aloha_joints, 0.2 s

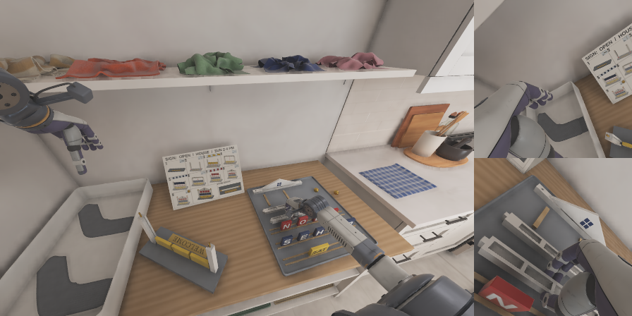R joints -5 43 1 93 33 -51 10, 490 -472 43, 0 -7 -100, 99 -10 0, 17, tips 15 31 124, 24 62 126, 6 63 125, -10 42 57, -22 41 52. L joints 94 43 -62 99 67 -98 49, 592 200 510, 0 0 -100, -100 0 0, 96, tips 15 12 123, 21 -106 124, 4 -106 125, -13 -107 122, -28 -104 102. Torso joints 866. Base. Head -22 35. Camera 132 -33 745, 76 -30 -57, -37 -93 0
[1.637, 0.746, -1.076, 1.732, 1.171, -1.705, 0.855, 1.00, 0.015, 0.012, 0.123, 0.021, -0.106, 0.124, 0.004, -0.106, 0.125, -0.013, -0.107, 0.122, -0.028, -0.104, 0.102, -0.096, 0.755, 0.011, 1.625, 0.582, -0.891, 0.174, 0.18, 0.015, 0.031, 0.124, 0.024, 0.062, 0.126, 0.006, 0.063, 0.125, -0.010, 0.042, 0.057, -0.022, 0.041, 0.052, 0.866, 0.000, 0.000, 0.000, -0.377, 0.612]

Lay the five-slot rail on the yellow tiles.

[1.637, 0.746, -1.076, 1.731, 1.171, -1.705, 0.854, 1.00, 0.015, 0.012, 0.123, 0.021, -0.106, 0.124, 0.004, -0.106, 0.125, -0.013, -0.107, 0.122, -0.028, -0.104, 0.102, -0.097, 0.765, 0.019, 1.643, 0.589, -0.909, 0.181, 0.02, 0.017, 0.047, 0.120, 0.023, 0.053, 0.123, 0.006, 0.056, 0.122, -0.011, 0.042, 0.057, -0.021, 0.042, 0.051, 0.866, 0.000, 0.000, 0.000, -0.377, 0.612]
